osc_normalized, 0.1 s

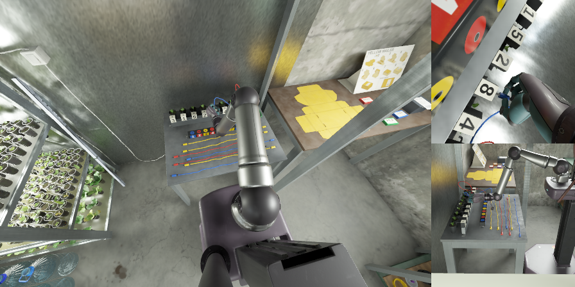R 753 -26 118, 83 -55 -12, 56 83 6, 0, tips 13 41 105, 18 62 108, 6 45 63, -10 43 55, -22 42 50. Base. Head -12 58. Camera 10 139 854, 52 -11 -85, -21 -98 0

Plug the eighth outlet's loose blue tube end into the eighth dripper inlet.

[0.001, 0.001, -0.009, 0.000, 0.000, 0.000, 1.00, 0.000, 0.000, 0.000, 0.000, 0.000, 0.000, 0.000, 0.000, 0.000, 0.000, 0.000, 0.000, 0.000, 0.000, 0.000, 0.000, 0.000, 0.000, 0.000, 0.000]
